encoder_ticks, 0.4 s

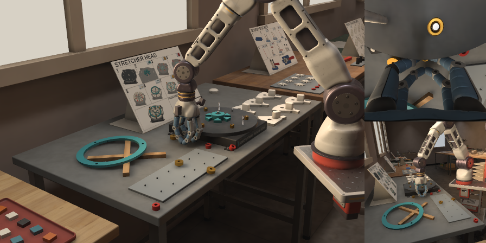R joints 25 31 112 0 37 -154, 760 -213 21, 1 0 -100, -63 78 -1, 11, tips 18 -13 146, 18 14 146, -18 4 147, -18 -7 146. Torso joints 373. Base. Camera 954 1147 584, -12 -93 -34, -99 14 -2
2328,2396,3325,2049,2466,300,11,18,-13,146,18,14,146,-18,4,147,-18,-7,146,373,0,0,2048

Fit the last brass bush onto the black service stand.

2326,2375,3318,2049,2493,296,0,18,-8,144,18,6,143,-18,-4,143,-18,2,142,373,0,0,2048
